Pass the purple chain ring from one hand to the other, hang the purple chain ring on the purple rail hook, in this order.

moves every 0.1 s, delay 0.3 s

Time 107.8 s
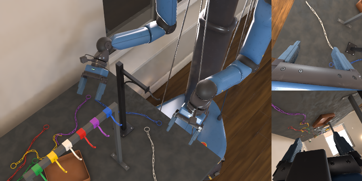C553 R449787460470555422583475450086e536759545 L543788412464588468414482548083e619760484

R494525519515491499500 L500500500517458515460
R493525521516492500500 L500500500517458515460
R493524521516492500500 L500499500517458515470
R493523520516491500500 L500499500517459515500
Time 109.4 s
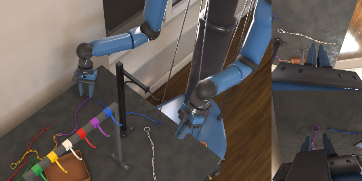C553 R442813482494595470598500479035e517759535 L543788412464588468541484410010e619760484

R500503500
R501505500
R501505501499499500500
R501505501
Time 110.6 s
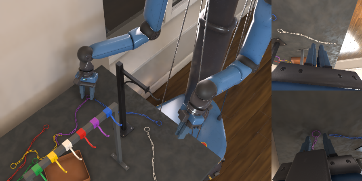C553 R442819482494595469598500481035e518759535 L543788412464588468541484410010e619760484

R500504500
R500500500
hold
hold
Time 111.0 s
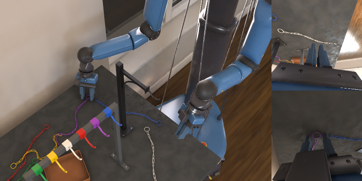C553 R442820482494595469598500481035e517759535 L543788412464588468541484410010e619760484

hold
hold
hold
R500500500500500500497
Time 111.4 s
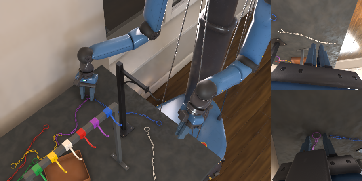C553 R442820482494595469598500481035e517759535 L543788412464588468541484410010e619760484

R501501500
hold
hold
R500501500500500500497
hold
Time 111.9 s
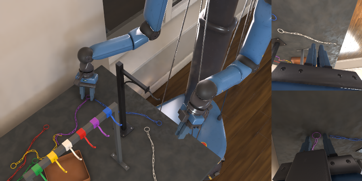C553 R442820482494595469598500481035e518759535 L543788412464588468541484410010e619760484

R500501500500500500497
hold
R500501500500500500497
hold
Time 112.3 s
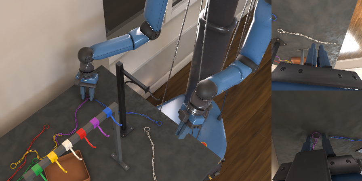C553 R442820482494595469598500481028e518759535 L543788412464588468541484410010e619760484

R500501500500500500497
hold
R499500500500500500494
R499499500501500501500 L500498500500499500500
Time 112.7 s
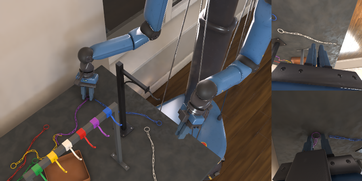C553 R443820482494595469598500481024e518759535 L543788412464588468541484410010e619760484

R499497500502499502500 L501497499501498500500
R499492502504498504500 L502494498502497501500
R498488503506498506500 L503492496503496502500
R498485503507497508500 L503491496504494503500
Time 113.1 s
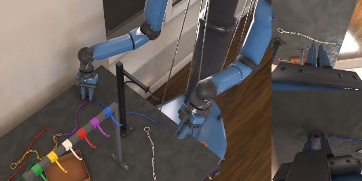C553 R442820482493595470598501481024e518759535 L543788412464588468542484411010e619760484

R498481505509496510500 L502490497505493503500
R499478506511495511500 L502490497506492504500
R500477506513495511500 L502491497506491504500
R501476507513495511500 L501491497506490504500
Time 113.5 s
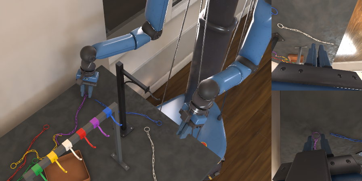C553 R441814484484596479598513486024e520759536 L544784410464588470549491413010e617760482

R503475508513495511500 L501491498506490504500
R505475508514495511500 L501492498506491505500
R507475508514495511500 L502492498506491505500
R508475509514495510500 L501492499506490504500
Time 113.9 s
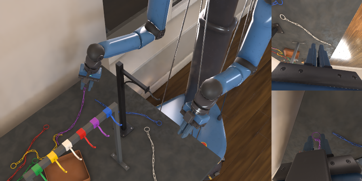C553 R442804487468595496595531498024e523760537 L545780409462589473561502421010e616760480

R509474509515495510500 L501492499506490504500
R510474509515496510500 L501493498506491504500
R511474508515496510500 L501493498506491504500
R512474508515496510500 L501492498506491504500
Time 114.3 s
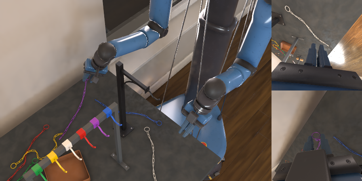C553 R445792491453587512588546514024e526760539 L545776408460588475572513432010e615759478

R512474508515496510500 L501492497506491504500
R513474506515496509500 L501492497507490504500
R513474505515496510500 L501492498507490504500
R513474504514496510500 L501492498506491505500
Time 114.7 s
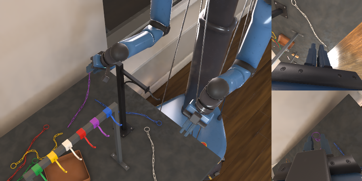C553 R450780494439574527579554531024e528760541 L546773407458588478579524444010e614759477

R514474503514496510500 L502492497506491505500
R515474501514496511500 L502492497506491504500
R515474498514496512500 L501492497506491504500
R515475496513495512500 L501492497506490504500
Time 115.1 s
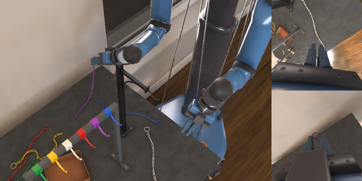C553 R456769496427557537568556548024e529760544 L546770406455587480585535459010e613759474

R515475494513495511500 L502492496506490504500
R515475492512494512500 L502492496506491504500
R515476490512493512500 L501491496507491504500
R516477487512493512500 L502491496507491504500
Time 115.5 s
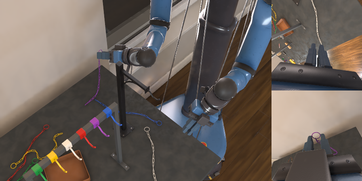C553 R463757495415534541553555564024e529760546 L547766404452586481587543476010e612758472

R516477485511493513500 L502492497506491504500
R517478483510493513500 L502491496506491504500
R518479481510492513500 L502491495506491504500
R519479480511492513500 L502491495506491504500
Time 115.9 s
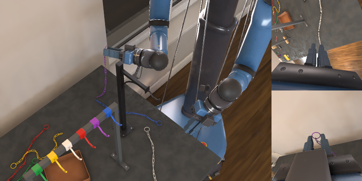C553 R470746490407510536536550579024e528760546 L548762403449585483586550493010e611758470

R519480479511492512500 L502491496507491504500
R520481477510491512500 L503490495507490505500
R521483475510491512500 L503490495506490505500
R522484474510491512500 L502490495506491504500
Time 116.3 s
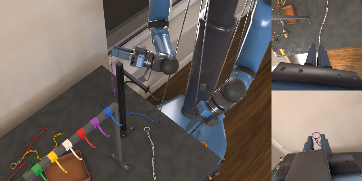C553 R479737481404487524517541589024e527760545 L548758401446583484583555510010e611757467

R523484474510490512500 L503490495506491504500
R524486473510490512500 L503491495506491504500
R525487472511491512500 L503490495507491504500
R526488472511491512500 L502489495507491504500
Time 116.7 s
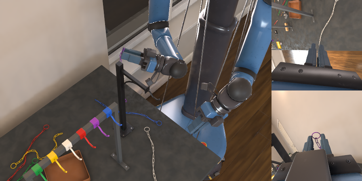C553 R488729470406467507497528596024e527760543 L550754398443581484576559528010e610757464

R526490471511491512500 L502490495506491505500
R527492470511491511500 L503490495506491505500
R527493470512491511500 L503489495506491504500
R528495470512491511500 L502489495506491504500
